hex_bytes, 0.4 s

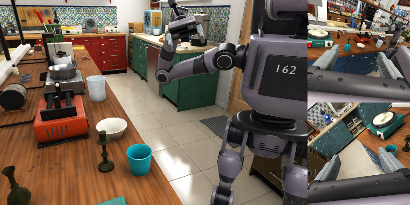R 107 97 688, 1 36 -93, -96 28 10, 94. L 513 82 470, -98 10 15, 14 -10 99, 94. Camera 457, 0 42 91, 100 -1 0

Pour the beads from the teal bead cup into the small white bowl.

81F9078FA7B47D2856000800800800800800800000
